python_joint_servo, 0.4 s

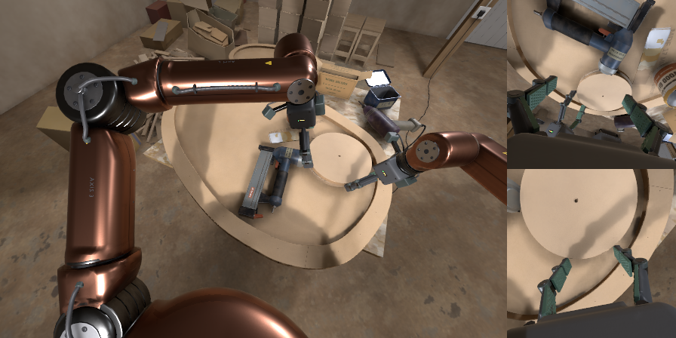R joints 129 67 -109 83 -60 64 -17, 754 -170 55, 16 20 -97, 77 -64 0, 97. L joints 135 59 -88 96 122 -72 -10, 720 34 176, 9 -33 -94, 96 27 0, 138. Torso joints 96. Camera 317 29 642, 47 22 -85, 43 -90 0
right.servo_j([2.250, 1.173, -1.898, 1.442, -1.042, 1.123, -0.293])
right.gripper.move(0.097)
left.servo_j([2.358, 1.035, -1.537, 1.677, 2.131, -1.263, -0.181])
left.gripper.move(0.138)
torso.move(0.096)

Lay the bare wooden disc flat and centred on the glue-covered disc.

right.servo_j([2.259, 1.195, -1.896, 1.459, -1.045, 1.131, -0.292])
right.gripper.move(0.102)
left.servo_j([2.357, 1.034, -1.536, 1.676, 2.130, -1.262, -0.182])
